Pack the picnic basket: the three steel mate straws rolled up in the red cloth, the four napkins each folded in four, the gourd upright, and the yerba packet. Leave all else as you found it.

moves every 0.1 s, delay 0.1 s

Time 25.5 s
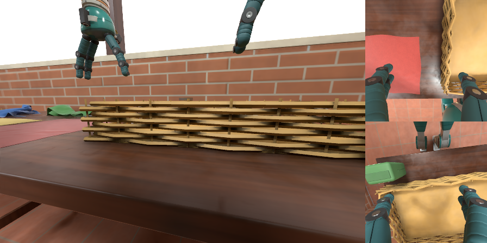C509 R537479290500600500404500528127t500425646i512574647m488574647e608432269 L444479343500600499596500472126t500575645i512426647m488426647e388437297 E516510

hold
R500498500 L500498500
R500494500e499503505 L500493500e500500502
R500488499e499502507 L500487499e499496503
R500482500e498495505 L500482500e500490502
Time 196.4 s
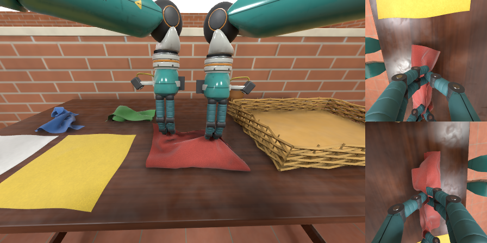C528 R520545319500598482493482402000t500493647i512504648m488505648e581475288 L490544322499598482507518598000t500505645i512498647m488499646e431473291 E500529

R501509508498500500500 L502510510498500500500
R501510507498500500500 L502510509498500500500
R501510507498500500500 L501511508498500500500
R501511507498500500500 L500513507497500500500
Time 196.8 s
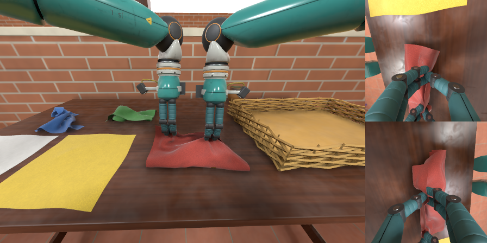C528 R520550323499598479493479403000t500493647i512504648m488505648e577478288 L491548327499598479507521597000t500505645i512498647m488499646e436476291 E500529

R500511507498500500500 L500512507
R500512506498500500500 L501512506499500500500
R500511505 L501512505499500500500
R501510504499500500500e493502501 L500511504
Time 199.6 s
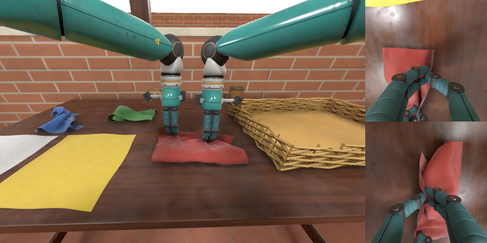C528 R520557331499599486493486401000t500493647i512504648m488505648e573481289 L491556338499600491507509599000t500505645i512498647m488499647e442480291 E500529

Rt500498498i500504498m500503498
Rt500489499i500512499m500511499
Rt500488499i500513499m500512499
Rt500490500
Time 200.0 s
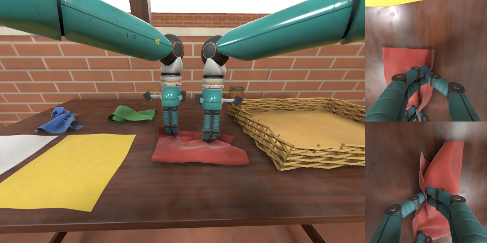C528 R520557331499599486493486401006t500488645i512510646m488511646e573481289 L491556338499600491507509599000t500505645i512498647m488499647e442480291 E500529

Rt500496500m500504500
Ri500501500
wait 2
R500498500
R500496500
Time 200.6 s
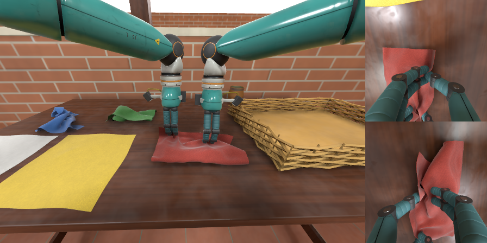C528 R520557331499599486493486401019t500481645i512517646m488517646e573481289 L491556338499600491507509599000t500505645i512498647m488499647e442480291 E500529

R500496500
hold
hold
hold
R501500502t500501500
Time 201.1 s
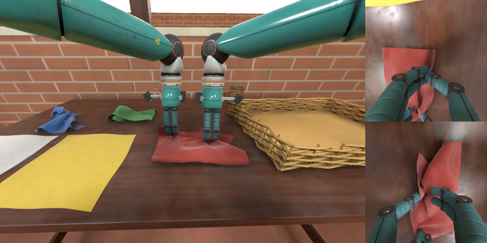C528 R520556331499599486493486401019t500481645i512517646m488517646e573480289 L491556338499600491507509599000t500505645i512498647m488499647e442480291 E500529

R501500503t500505498i500497499m500497499
R500500503t500504500i500496500m500496500
R500500503t500504501i500497501
R500500504i500497501m500497501
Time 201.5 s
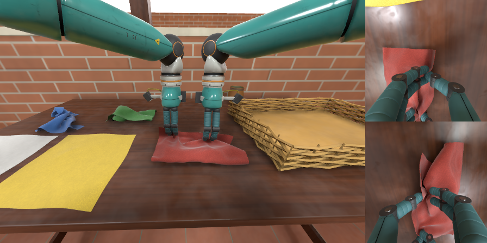C528 R521556332499599486493486401013t500485645i512514646m488515646e573480289 L491556338499600491507509599000t500505645i512498647m488499647e442480291 E500529

R500500504t500504500i500496500m500496500
R500501503t500505500i500495500m500496500
R500501503t500505500i500495500m500495500
R500500502t500505500i500495500m500496500
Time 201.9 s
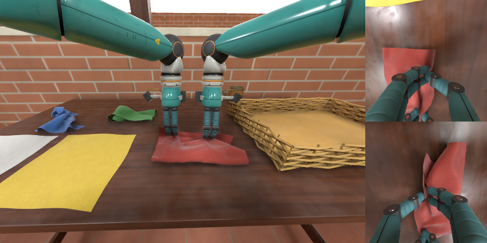C528 R521556334499599486493486401004t500490646i512510647m488510646e571480289 L491556338499600491507509599000t500505645i512498647m488499647e442480291 E500529

Rt500505500i500495500m500495500
Rt500505500i500495500m500495500
Rt500505500i500495500m500495500
Ri500494499m500494499
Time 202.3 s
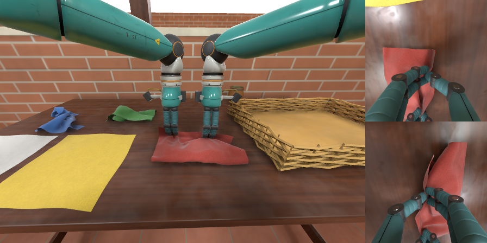C528 R521556334499599486493486401000t500494647i512506648m488506647e571480289 L491556338499600491507509599000t500505645i512498647m488499647e442480291 E500529

Rt500505498i500496498m500496498
Rt500510495i500492496m500492496
Rt500515492i500488494m500488494
Rt500516492i500487494m500487494
hold
R500500502
R500501503501500500500
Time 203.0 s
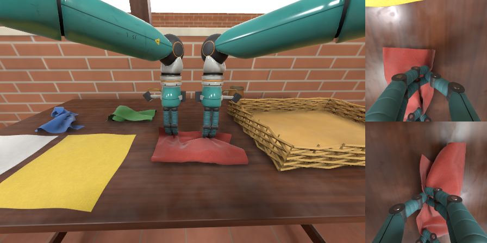C528 R521556334499599486493486401000t500496646i512504647m488505647e571480289 L491556338499600491507509599000t500505645i512498647m488499647e442480291 E500529

R500501505502500500500 L501501501501500500500
R501501507502500500500
R501500508502500500500 L500501501501500500500
R501500508503500500500 L500501501
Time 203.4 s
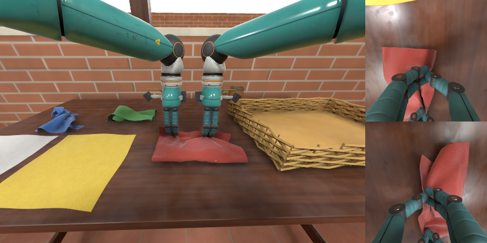C528 R521556336499599488493488401000t500496646i512505647m488505647e570481289 L492556338499600492507508599000t500505645i512498647m488499647e442480291 E500529

R500501509503500500500 L500501501501500500500
R501501508502501500500 L500501501
R500501508502501500500 L500501501501500499500
R501501508503500500500 L500501501
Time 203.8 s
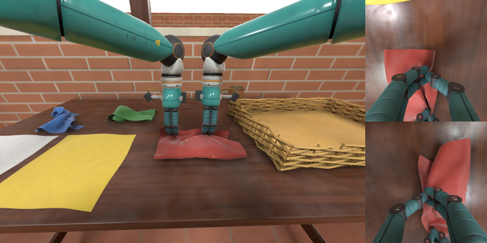C528 R521556340499600491492491401000t500496646i512505647m488505647e569481290 L492557339499600493507507600000t500505645i512498647m488499647e442480291 E500529

R501501507 L500501501501500500500
R501501505502500500500
R500500503
R500500501
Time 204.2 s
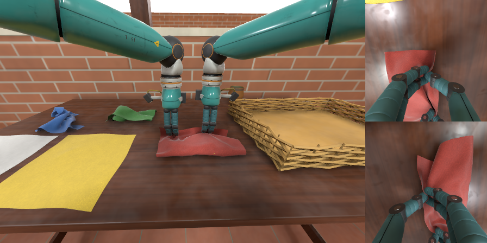C528 R521557343499600494492494400000t500496646i512505647m488505647e568481290 L492557339500600495507505600000t500505645i512498647m488499647e441480290 E500529

hold
hold
hold
hold
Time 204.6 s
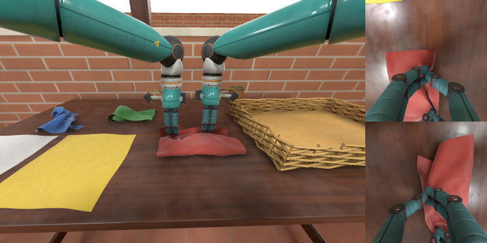C528 R521557343499600495492495400000t500496646i512505647m488505647e568481290 L492557339500600495507505600000t500505645i512498647m488499647e441480290 E500529

hold
hold
R501499504t500513493i500489495m500489495 L500499505t500488494i500510495m500508496
R501498508t500503496i500498497m500498497 L500498508t500498497i500500497m500498498
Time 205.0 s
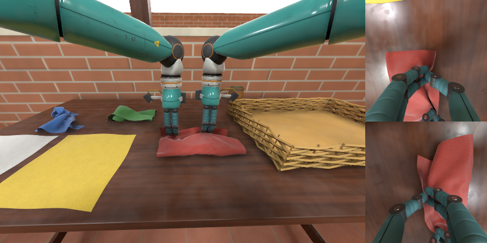C528 R521557343499600495492495400000t500496646i512505647m488505647e568481290 L492557339500600495507505600000t500505645i512498647m488499647e441480290 E500529

Rt500490499i500510499m500509499 L501499506t500510500i500488499m500487500
Rt500485500i500514500m500514500 Lt500515501i500484500m500482501
Rt500484501i500515501m500514501 L500500500t500516501i500484500m500483500
Rt500491500i500508500m500508500 Lt500508500i500491500m500491500
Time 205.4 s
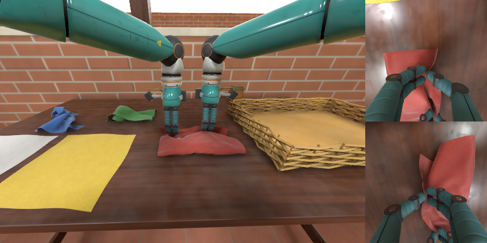C528 R522556345499600495492495400007t500488645i512511646m488512646e566481290 L492557341500600494507506600007t500513645i512489646m488489646e444480290 E500529

R500500501t500497500i500503500m500502500 Li500497500m500497500
hold
Rt500501500
R500499500 L500499500
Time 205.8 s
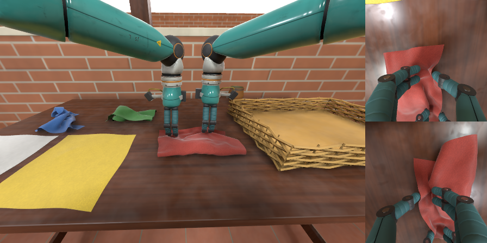C528 R522556345499600495492495400023t500479645i512519647m488519646e566481290 L492557341500600495507505600023t500521645i512481646m488480646e444480290 E500529

R500496501 L500496501
R500492502 L500492503
R500487503 L500487503
R500484502t500496500i500504500m500504500 L500484502t500505500i500495500m500495500
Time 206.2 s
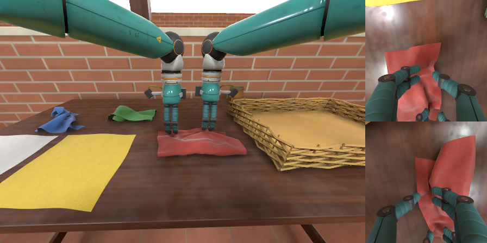C528 R522554346499600495492495400023t500480645i512519647m488519647e566480290 L492554342500600495507505600023t500521645i512481646m488481647e444479291 E500529

R501484497501500500500t500494500i500506500m500506500 L501484498501500500500t500506500i500494500m500494500
R501487491502500499500t500496500i500504500m500504500e516488500 L502486493502500500500t500504500i500496500m500496500
R502490486t500493500i500507500m500507500e519489499 L503489488502500500500t500506500i500493500m500494500
R502493483501500500500t500496500i500504500m500504500e520492498 L503492486502500500500t500504500i500495500
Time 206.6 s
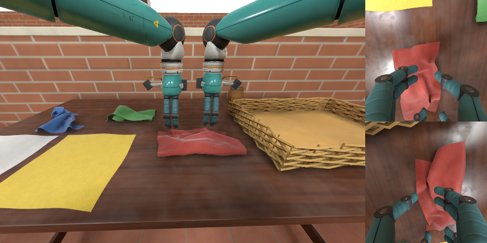C528 R522547344500600497492497400032t500475645i512524647m488524647e569476290 L492548341500600497507503600033t500526645i512476646m488476647e441475291 E500529

R503496482501500500500t500493500i500507500m500508500 L503495486t500507500i500493500m500493500
R502497482t500497500i500503500m500504500 L503496486t500504500i500496500m500496500
R502498482500500500500t500494500i500506500m500507500 L503498485501501500500t500506500i500494500m500494500
R502498482501500500500t500496500i500504500m500503500 L503498485i500496500
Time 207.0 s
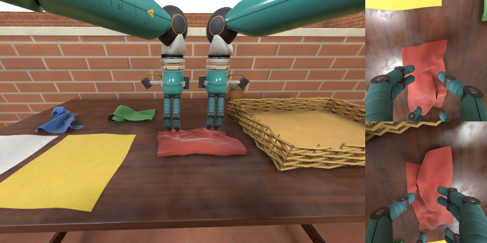C528 R523545336500600499492499400045t500469646i512530647m488531647e578473289 L494545334500600499507501600047t500532645i512469646m488469647e436472291 E500529

R502499482t500494500i500506500m500506500 L503499485t500505500i500495500m500495500
R502500482t500496500i500504500m500503500 L503499485t500504500i500496500m500496500
R502500486t500496500i500504500m500504500 L502500488500500500500m500496500
R502499490500500500500 L501500492i500498500m500498500
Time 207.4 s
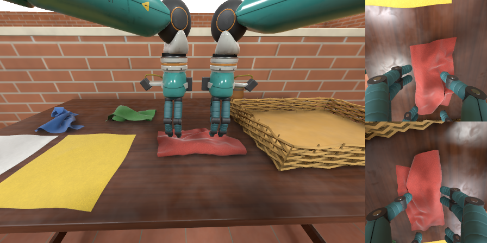C528 R524545328500600500492500400056t500463645i512536647m488536647e584472287 L495545328500600500508500600057t500538645i512464646m488464647e432471291 E500529

R500500494 L501500495
hold
hold
hold
R500503499500499500500i500501500m500501500 L502503499t500501500i500499500m500499500
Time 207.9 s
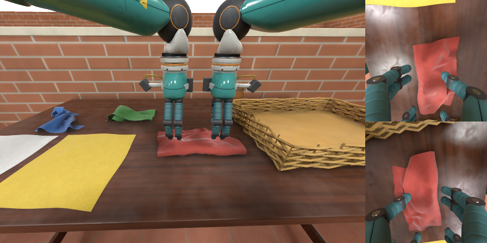C528 R524545326500600500492500400060t500461645i512538647m488538647e586472287 L495545326500600500508500600059t500539645i512462646m488463647e432471291 E500529

R500507497t500499500i500502500m500502500 L504507497500499499500t500502500i500498500m500498500
R501512495499499500500 L505512496
R501514495t500498500i500502500m500502500 L505514496499499500500t500502500i500498500m500498500
R500516496499499500500 L504516496498499500500
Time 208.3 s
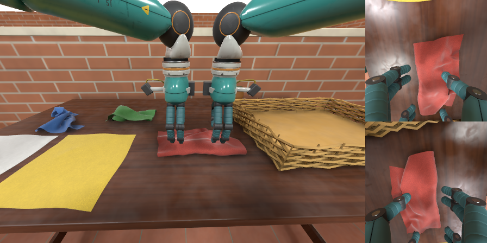C528 R524548325500600499493499400062t500460645i512539647m488539647e586474287 L497548325501600500507500600062t500540645i512461646m488461647e432473291 E500529

R500516497498499500500 L503516498498499500500
R500516499 L502517499499499500500
R500516500 L501517500
R500513500 L500514499
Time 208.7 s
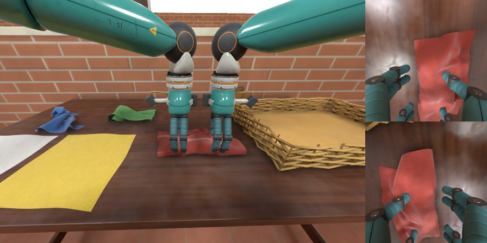C528 R524555324500600497494497400064t500459645i512540647m488540647e586478286 L498555324500600497506503600064t500541645i512460646m488460647e435477291 E500529

R500509500e499501500 L500510500
hold
hold
R500500500 L500500500
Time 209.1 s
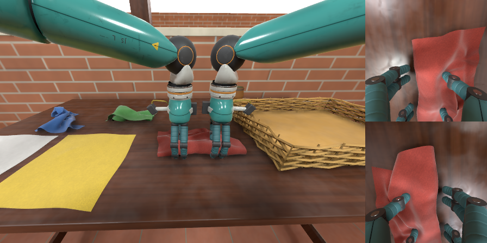C528 R524559324500600497494497400064t500459645i512540647m488540647e585479286 L498559324500600497506503600064t500541645i512460646m488460647e436480290 E500529

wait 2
R500501500 L500501500
R500502500 L500502500
R500502500 L500502500
R500502500 L500502500
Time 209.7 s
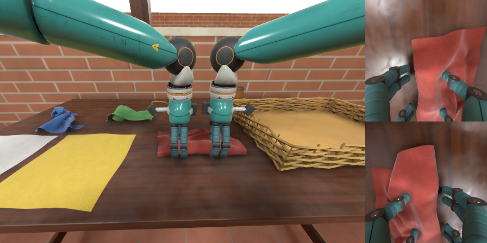C528 R524559324500600497494497400064t500459645i512540647m488540647e585479286 L498560324500600497506503600064t500541645i512460646m488460647e436480290 E500529

R500502500 L500502500
R500503500t500503500i500497500m500497500 L500503500t500497500i500503500m500503500
Rt500504500 L500502500t500496500
R500502500t500502500 L500502499t500497500
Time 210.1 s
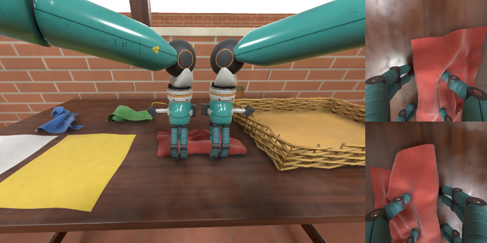C528 R524560324500600497494497400062t500460646i512539647m488539647e584480286 L498561324501600498506502600062t500540645i512461646m488461647e436481290 E500529

R500502500t500505500i500496500m500496500 Lt500494500i500504500m500504500
R500503500t500503500 Lt500497500
Rt500504500 Lt500497500
Rt500502500 L499503500t500491499i500506499m500507499
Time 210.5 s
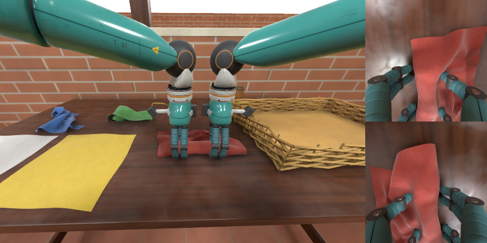C528 R524561324500600498494498400055t500463645i512535647m488535647e584480286 L498561324501600498506502600055t500537645i512465646m488465647e436481290 E500529

Rt500506499i500496499m500496499 Lt500497500i500502500m500502500
Rt500503500i500497500m500497500 L499502499t500491499i500506499m500506499
R501502499t500503500 Lt500486497i500510498m500510498
Rt500509499i500493499m500494499 L500501499t500484497i500512498m500512498
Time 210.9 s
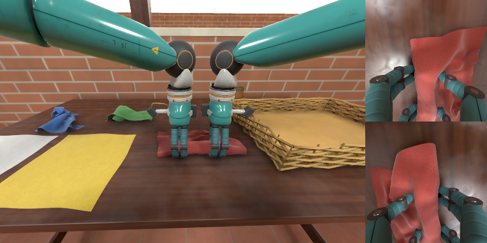C528 R524561324500600498494498400049t500466645i512532646m488532646e584480286 L498561324501600498506502600044t500531644i512470646m488470646e436481290 E500529

Rt500515497i500489498m500489498
R500501499t500516497i500488498m500488498 Lt500492499i500509499m500508499
Rt500513497i500490498m500489498 L500501500t500496500i500506500m500505500
R500501500t500507499i500493499m500493499 Lt500499501i500503501m500503501
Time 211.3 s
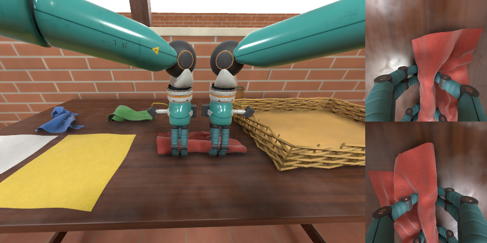C528 R524561324500600498494498400029t500478643i512523645m488524645e584480286 L498561324501600498506502600026t500521643i512478645m488479645e436481290 E500529

Rt500504500i500495500m500495500 L499502500t500500501
R500502500t500502500i500497500m500497500 Lt500500501m500501500
Rt500501500m500498500 Lt500500501i500501500m500501500
Ri500497500
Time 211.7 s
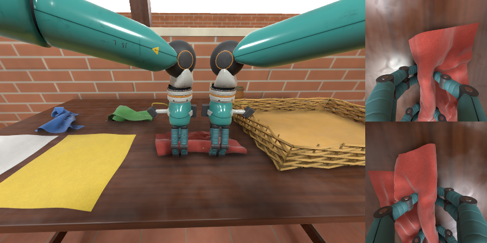C528 R524561324500600498494498400029t500477644i512523646m488523646e584480286 L498561324501600498506502600027t500523644i512478646m488479646e436481290 E500529

Rt500502500m500497500 Lt500501501m500499500
Rt500504499i500495499m500495499 Lt500499501i500501500m500500501
Rt500509498i500491498m500491498 Lt500497499i500503499m500503499
Rt500512497i500489497m500489497 Lt500491497i500508498m500508498
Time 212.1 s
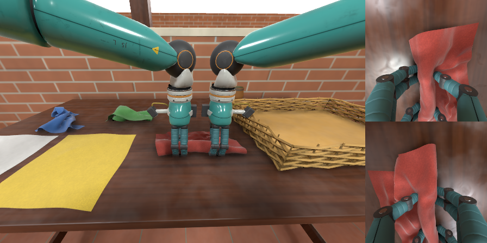C528 R524561324500600498494498400029t500477644i512523646m488523646e584480286 L498561324501600498506502600028t500522645i512478646m488478647e436481290 E500529

Ri500489497m500489497 Lt500486495i500512496m500512496
Rt500513496m500489497 Lt500487496
R501502500i500488497m500489497 L499503499
Rt500511497i500491498m500493499 Lt500495500i500509498m500506499
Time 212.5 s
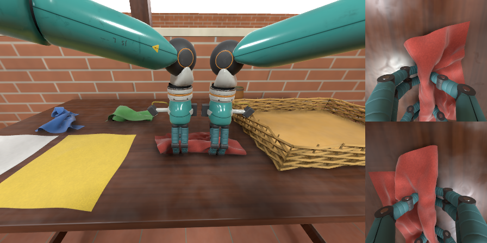C528 R524561324500600498494498400025t500478644i512521645m488519645e584480287 L499560324501600498506502600014t500514641i512480645m488486644e436480291 E500529

Rt500506499i500495500m500496500 L498504499t500500501i500506499m500500501
Rt500504499i500498500m500499500 L498503499t500503503i500503500m500497502
R501502501 L498503500t500502502i500504500m500498501
Ri500497500m500498500
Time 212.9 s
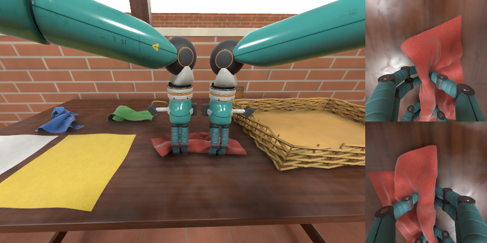C528 R524561324500600497494497400026t500478645i512521646m488520646e584480287 L499560324501600498506502600015t500515643i512481646m488487645e436480291 E500529

L498502500
R501501500 Lt500499500i500504499
Li500505499m500501500
R501502501 Lt500498500
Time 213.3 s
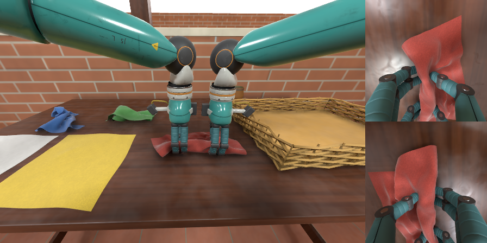C528 R524560323500600497494497400026t500478645i512521646m488520646e584480287 L498559324501600498506502600015t500516643i512482646m488486645e435480291 E500529

Lt500497500i500506499m500502500
L500502500t500496499i500506498m500503499
Lt500496499i500507498
L499503500t500498500i500505499m500501500
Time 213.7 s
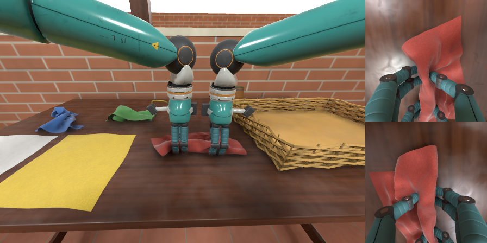C528 R524560324500600497494497400026t500478645i512521646m488520646e584480287 L498559324501600498506502600012t500514643i512483646m488488645e436480291 E500529

Lt500499501i500504499m500499501
hold
R501503500 Lt500498500i500505499m500501500
Lt500497499i500506498
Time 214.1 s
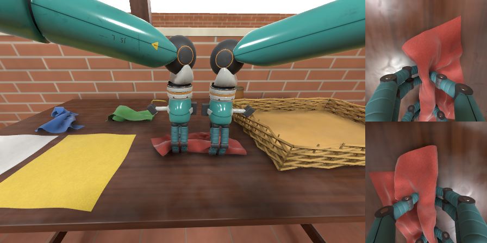C528 R524560324500600497494497400026t500478645i512521646m488520646e584480287 L498559324501600498506502600012t500514644i512483646m488487645e435480291 E500529

Lt500496499i500507498m500503499
Lt500498500i500505499m500501500
hold
Lm500501500
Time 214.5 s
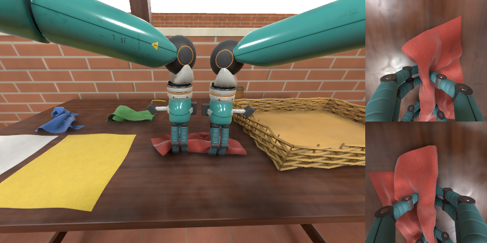C528 R524561324500600497494497400026t500478645i512521646m488520646e584480287 L498559324501600498506502600011t500514644i512483647m488488645e435480291 E500529

hold
R501502501
R501500501 L500502500i500505499
R500498501 L500500500
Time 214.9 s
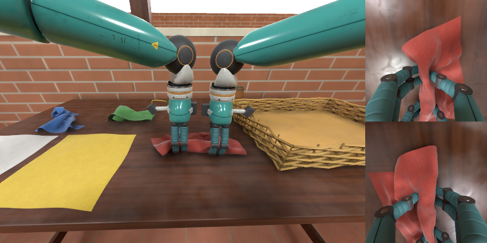C528 R524560324500600497494497400026t500478645i512521646m488520646e584480287 L498559324501600498506502600011t500514644i512483647m488488645e435480291 E500529

R500496500 L499498500
R500494500t500506499i500496499m500497499 L499496500t500497499i500505498m500502499
R500493500t500506499i500495499m500496499 L500494500t500496499i500505498m500503499
R500493500t500506499i500495499m500496499 L500494500t500496498i500504498m500503499
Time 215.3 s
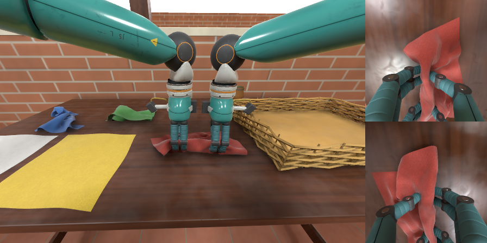C528 R524558324500600497494497400019t500482644i512518646m488518645e585479286 L498557324500600498506502600007t500512644i512488645m488489645e435479291 E500529

R500494500t500505499i500495499m500495499 L500494500t500496498i500504499m500504499
R500495500t500506498i500495499m500495499 L500494500t500496498i500504499m500504499
R500494500t500506498i500495499m500495499 L500494500t500496499m500504499
R500494500t500505498i500495499m500495499 L500495499t500496499i500504499m500504499
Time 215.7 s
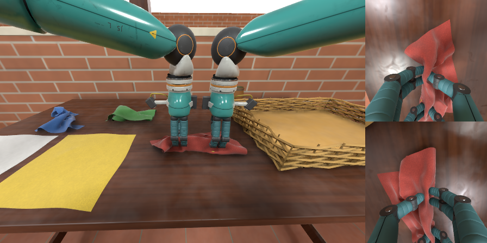C528 R524555324500600497494497400007t500489642i512512645m488512644e585478286 L498555324500600498506502600000t500509642i512492644m488492644e435477291 E500529

R500494500t500505499i500495499m500495499 L500495499t500495499i500504499m500505499
R500494499t500505499i500495499m500495499 L500495500t500494498i500505498m500505498
R500493500t500505499i500495499m500495499 L500494500t500493497i500506498m500506498
R500494500t500506498i500494498m500494498 L500494500t500492497i500507498m500507497
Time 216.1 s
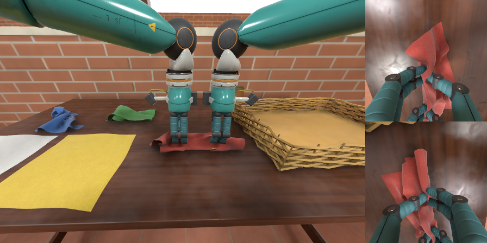C528 R524552324500600497494497400000t500494641i512508644m488508644e586476286 L498552324500600498506502600000t500507643i512492645m488493645e434476291 E500529

R500496500i500494498 L500496500t500492496i500508497m500508497
R500498499t500506498i500494498m500494498 L500498500t500491496
hold
Rt500507497m500493498 Li500508497
